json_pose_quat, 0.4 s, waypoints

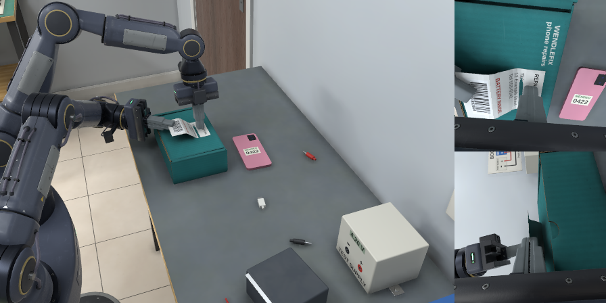R 478 191 99, 81 -58 0, 0 0 -100, 0. L 560 180 89, 0 -17 -98, 100 1 0, 0. Base. Camera 302 -844 810, 24 75 -61, 94 -33 -2
{"right": {"position": [0.478, 0.191, 0.099], "rotation": [0.322, -0.323, 0.631, -0.628], "gripper": 0.000}, "left": {"position": [0.560, 0.180, 0.089], "rotation": [0.062, 0.702, 0.706, -0.061], "gripper": 0.000}, "base": [0.000, 0.000, 0.000]}

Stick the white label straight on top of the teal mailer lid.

{"right": {"position": [0.478, 0.191, 0.100], "gripper": 0.017}, "left": {"position": [0.560, 0.179, 0.085], "rotation": [0.062, 0.703, 0.706, -0.062]}}
